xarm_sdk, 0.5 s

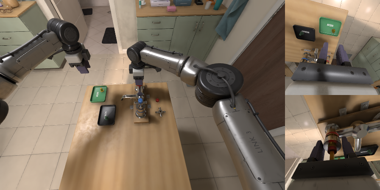R 657 -12 113, 0 0 -100, -100 6 0, 51. L 656 249 208, 0 0 -100, 100 1 0, 26. Base. Camera 231 -4 586, 55 -3 -83, -6 -100 0
right.set_servo_cartesian([657.4, -11.7, 112.5, -179.9, -0.2, -93.2])
right.set_gripper_position(462)
left.set_servo_cartesian([656.1, 249.4, 208.4, 179.9, 0.0, 90.4])
left.set_gripper_position(239)
base.move(0.0, 0.0, 0.0)

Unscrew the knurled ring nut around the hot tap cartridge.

right.set_servo_cartesian([657.9, -12.3, 111.9, -179.9, -0.2, -87.2])
right.set_gripper_position(313)
left.set_servo_cartesian([656.2, 249.1, 208.4, 179.9, 0.1, 90.4])
